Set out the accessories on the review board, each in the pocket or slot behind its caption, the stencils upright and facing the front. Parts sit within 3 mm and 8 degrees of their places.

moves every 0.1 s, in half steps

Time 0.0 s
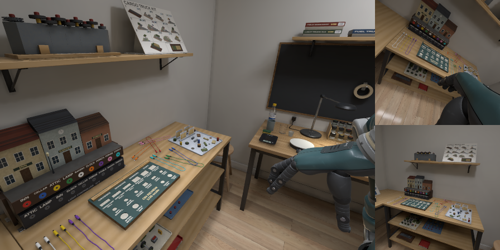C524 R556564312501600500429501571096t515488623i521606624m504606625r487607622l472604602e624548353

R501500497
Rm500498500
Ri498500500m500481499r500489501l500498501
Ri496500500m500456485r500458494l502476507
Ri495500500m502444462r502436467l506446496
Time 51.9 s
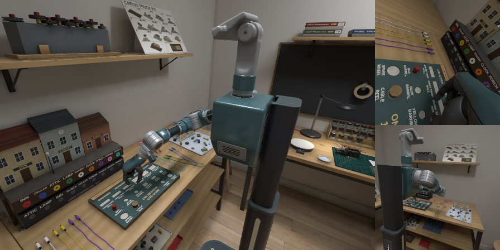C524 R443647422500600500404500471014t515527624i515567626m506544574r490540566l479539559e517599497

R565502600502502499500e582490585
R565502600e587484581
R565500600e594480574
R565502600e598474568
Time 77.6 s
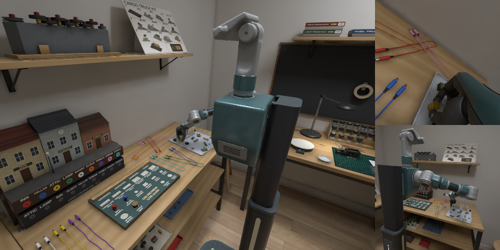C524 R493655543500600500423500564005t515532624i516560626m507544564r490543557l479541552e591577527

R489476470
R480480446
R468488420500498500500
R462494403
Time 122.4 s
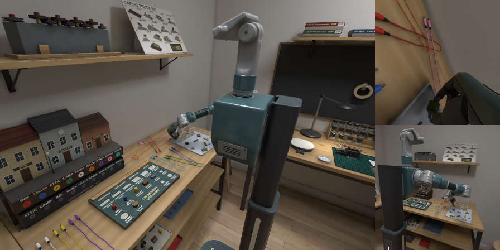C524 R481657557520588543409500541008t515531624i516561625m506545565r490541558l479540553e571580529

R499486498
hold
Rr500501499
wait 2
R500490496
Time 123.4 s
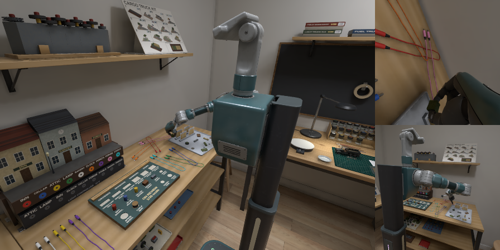C524 R475652552516589542406501533008t515531624i516561625m506545564r490542557l478541552e570578530

R431492440492468501500
R427494435492466501500
R428496433492464501500
R439496427492464501500
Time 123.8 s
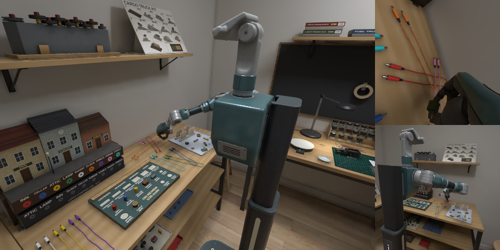C524 R460652540506592540401502510008t515531624i516561625m506545564r490542557l478541552e561578529

R450496427494464500500
R463494422494464502500
R473496421497464503500e482494498
R486496416497464503500
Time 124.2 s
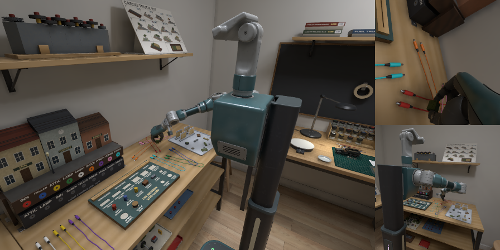C524 R453651525495593537401501485008t515531624i516561625m506545564r490542557l478541552e556578528

R495498412497464503500
R503498411499464503500
R512498410499464503500
R519496408499464503500
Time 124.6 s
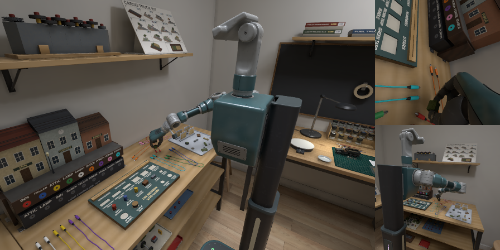C524 R453650507485593534408499461008t515531624i516561625m506545564r490542557l478541552e556578528

R525498406501464504500
R530498403503464503500
R534500402503464503500
R536498401504464505500e500498500
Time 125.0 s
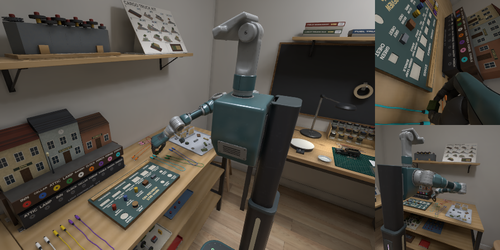C524 R458650488474592531421498439008t515531624i516561625m506545564r490542557l478541552e557579528

R537500403504464505500
R536498406506464504500
R534500408508466504500
R531500416506470504500
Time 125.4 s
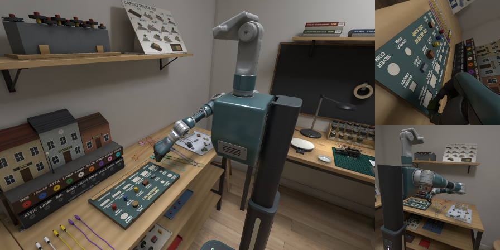C524 R464650469464589527438499422008t515531624i516561625m506545564r490542557l478541552e556580527

R527504428506476504500
R520514450505482502500
R514526467503488501500
R505528485
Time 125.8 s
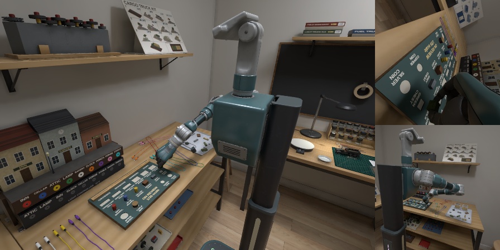C524 R468653460460588525447500415008t515531624i516561625m506545564r490542557l478541552e553583526

R502520493
hold
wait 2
R499500498
hold
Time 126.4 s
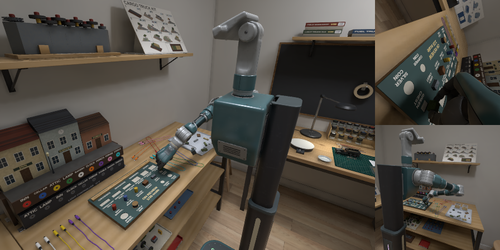C524 R468655460459588525447500415008t515531624i516561625m506545564r490542557l478541552e553585525

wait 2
R501502497
R501506497
R499510498
R499510498
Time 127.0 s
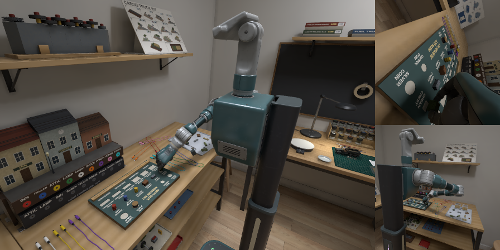C524 R467656460459588525447500415008t515531624i516561625m506545564r490542557l478541552e553586525

R501508497
R503508497
R501506497
R501506497
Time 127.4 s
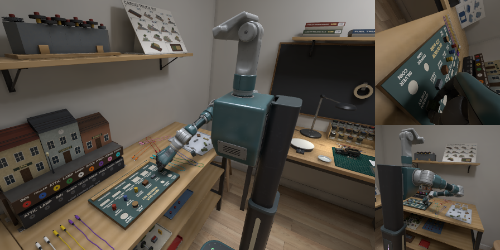C524 R468658460460588525447500415008t515531624i516561625m506545564r490542557l478541552e553587525

R499504498
R501504497t502508498r500501500
R499502498
hold
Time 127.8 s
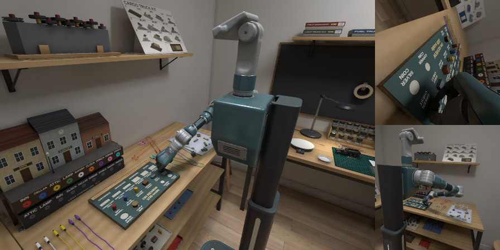C524 R468659460460588525447500415008t516531624i516561625m506545564r490543557l478541552e553587524

hold
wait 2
Rt500504499i500496499
Rt499500500i500499500
Rt500499500i500501500
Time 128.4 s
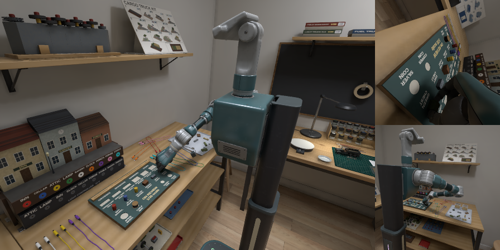C524 R467659460459588525447500415008t516530624i515562626m506545564r490543557l478541552e553587524

R501500497t500498500i500502500
Rt501498500i500502500
Rt501497500i500503500
Rt500498500i500504500m500500502r500499502l500499501
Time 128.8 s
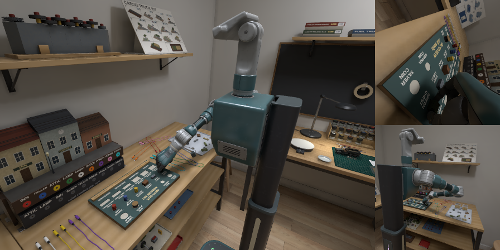C524 R467659460459588525447500415012t516528624i516564626m506545564r490543557l478541552e553587524

Ri500503500
Rl500500502
Rm500501503r500500502l500500503
Rt499500500m500499507l500500503
